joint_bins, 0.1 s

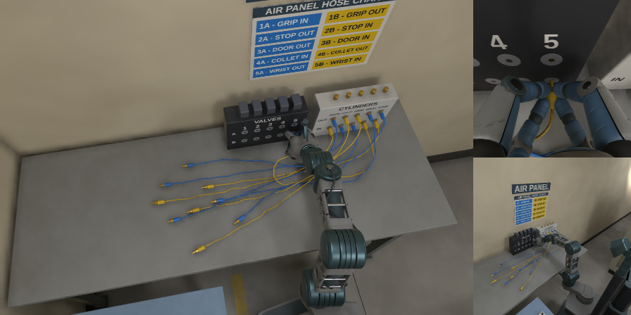R joints -11 29 5 109 -7 20 131, 730 -102 72, 72 -13 -68, -60 -61 -51, 14, tips 0 -16 157, 16 0 158, 0 17 158, -17 0 158. Torso joints 381. Base. Camera 176 332 1226, 43 -16 -89, -33 -94 1

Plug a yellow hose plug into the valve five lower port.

128 127 130 126 128 128 128 0 128 128 128 128 128 128 128 128 128 128 128 128 128 128 128 128
